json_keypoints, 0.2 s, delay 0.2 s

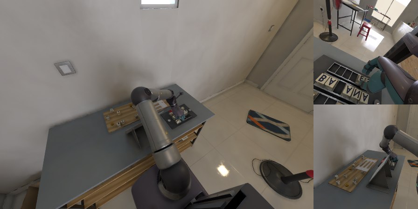R 389 -346 814, -2 -22 -98, -100 3 1, 24, tips 15 27 124, 24 65 126, 6 66 125, -10 43 56, -22 42 51. Base. Head -31 44. Camera 13 111 1517, 61 -36 -70, -51 -86 0
{"arm": {"points": [391.2, -320.0, 930.9, 410.5, -347.0, 813.5, 366.9, -345.8, 814.1], "thumb": [14.8, 27.0, 124.1], "index": [23.6, 65.3, 125.5], "middle": [6.4, 66.0, 125.0], "ring": [-10.0, 42.6, 55.7], "little": [-21.9, 41.7, 50.9]}, "base": [0.0, 0.0, 0.000], "head": [-0.537, 0.776]}

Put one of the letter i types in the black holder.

{"arm": {"points": [422.9, -285.5, 962.5, 448.3, -305.0, 844.6, 404.2, -314.1, 845.2], "thumb": [15.0, 26.7, 124.0], "index": [23.6, 67.8, 125.5], "middle": [6.3, 66.2, 125.0], "ring": [-9.9, 39.8, 61.9], "little": [-21.8, 39.6, 55.5]}, "base": [0.2, 0.0, 0.000]}
